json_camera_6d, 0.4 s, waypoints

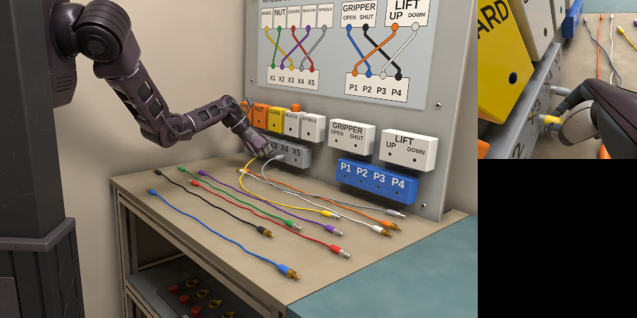R 92 -21 1332, 41 54 74, 55 50 -67, 2, tips 14 30 104, 13 51 105, 5 38 53, -8 36 47, -18 35 43. Base. Camera 408, 1 -96 -28
{"arm": {"position": [0.092, -0.021, 1.332], "rotation": [0.729, -0.678, 0.096, 0.550, 0.497, -0.671], "gripper": 0.002, "thumb": [0.014, 0.030, 0.104], "index": [0.013, 0.051, 0.105], "middle": [0.005, 0.038, 0.053], "ring": [-0.008, 0.036, 0.047], "little": [-0.018, 0.035, 0.043]}, "base": [0.000, 0.000, 0.000]}

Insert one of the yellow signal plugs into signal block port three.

{"arm": {"position": [0.091, -0.020, 1.329], "rotation": [0.727, -0.680, 0.096, 0.552, 0.496, -0.670], "gripper": 0.000, "thumb": [0.020, 0.058, 0.091], "index": [0.019, 0.022, 0.091], "middle": [0.005, 0.038, 0.053], "ring": [-0.008, 0.036, 0.047], "little": [-0.018, 0.034, 0.043]}, "base": [0.000, 0.000, 0.000]}
